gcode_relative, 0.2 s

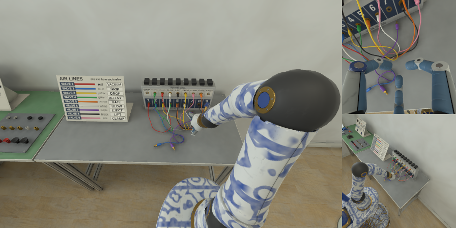R 503 14 976, 55 6 -83, -63 -63 -46, 32, tips 0 -24 133, 20 12 133, -21 12 133. Base. Head 0 48. Camera 19 152 1594, 67 0 -74, 0 -100 0

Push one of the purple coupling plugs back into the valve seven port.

G91 G1 X-6.7 Y3.1 Z2.6 A-6.2 B2.1 C7.1 S32.1
